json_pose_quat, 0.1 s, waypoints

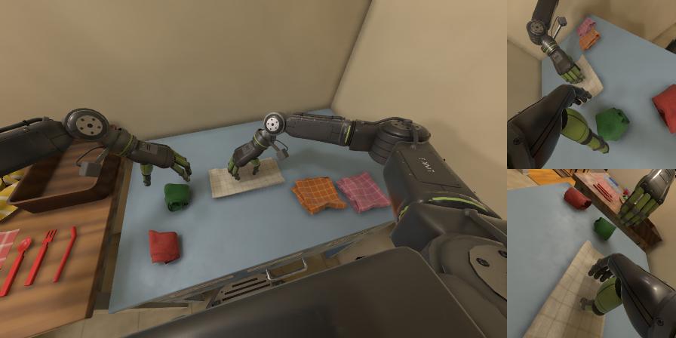R 469 -91 849, -1 1 -100, -2 100 1, 48, tips 15 15 124, 21 78 126, 4 79 125, -13 79 122, -28 81 110. L 447 151 938, -1 10 -100, 0 100 10, 96, tips 15 9 124, 21 -102 125, 4 -102 125, -13 -103 121, -28 -102 104. Base. Head -15 52. Camera 96 -19 1371, 59 -16 -79, -26 -97 0
{"right": {"position": [0.469, -0.091, 0.849], "rotation": [0.004, 0.012, -1.000, -0.003], "gripper": 0.048, "thumb": [0.015, 0.015, 0.124], "index": [0.021, 0.078, 0.126], "middle": [0.004, 0.079, 0.125], "ring": [-0.013, 0.079, 0.122], "little": [-0.028, 0.081, 0.110]}, "left": {"position": [0.447, 0.151, 0.938], "rotation": [0.006, 0.000, -0.999, -0.048], "gripper": 0.096, "thumb": [0.015, 0.009, 0.124], "index": [0.021, -0.102, 0.125], "middle": [0.004, -0.102, 0.125], "ring": [-0.013, -0.103, 0.121], "little": [-0.028, -0.102, 0.104]}, "base": [0.000, 0.000, 0.000], "head": [-0.263, 0.909]}

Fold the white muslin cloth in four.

{"right": {"position": [0.470, -0.093, 0.838], "thumb": [0.015, 0.015, 0.125], "ring": [-0.013, 0.078, 0.122], "little": [-0.028, 0.080, 0.110]}, "left": {"position": [0.448, 0.151, 0.938], "gripper": 0.095, "thumb": [0.015, 0.007, 0.124], "little": [-0.029, -0.101, 0.104]}, "base": [-0.001, 0.000, 0.000], "head": [-0.280, 0.909]}
